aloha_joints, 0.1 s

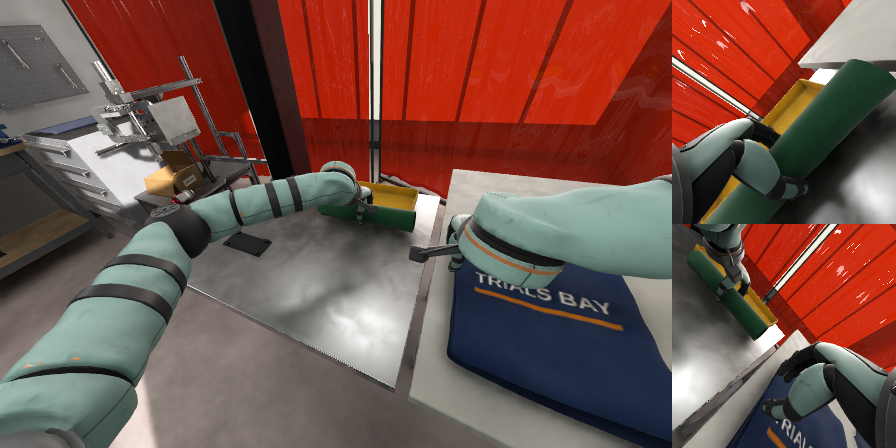R joints 129 50 -98 118 -143 85 -102, 543 -28 119, 13 1 -99, 99 4 13, 35, tips 13 16 104, 18 63 105, 3 63 105. L joints 90 56 -69 84 72 -66 71, 715 183 39, 12 -1 -99, -99 9 -12, 47, tips 13 -10 105, 17 -70 105, 3 -70 105. Torso joints 126. Base. Camera 236 36 437, 68 34 -65, 36 -93 -11
[1.574, 0.985, -1.207, 1.465, 1.251, -1.151, 1.246, 0.58, 0.013, -0.010, 0.105, 0.017, -0.070, 0.105, 0.003, -0.070, 0.105, 2.245, 0.875, -1.710, 2.056, -2.495, 1.488, -1.785, 0.43, 0.013, 0.016, 0.104, 0.018, 0.063, 0.105, 0.003, 0.063, 0.105, 0.126, 0.000, 0.000, 0.000]

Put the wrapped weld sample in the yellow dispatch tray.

[1.632, 0.999, -1.213, 1.456, 1.322, -1.184, 1.226, 0.40, 0.016, -0.049, 0.093, 0.017, -0.044, 0.100, 0.004, -0.053, 0.102, 2.242, 0.874, -1.712, 2.058, -2.498, 1.487, -1.782, 0.43, 0.013, 0.015, 0.105, 0.017, 0.064, 0.105, 0.004, 0.064, 0.105, 0.127, 0.000, 0.000, 0.000]
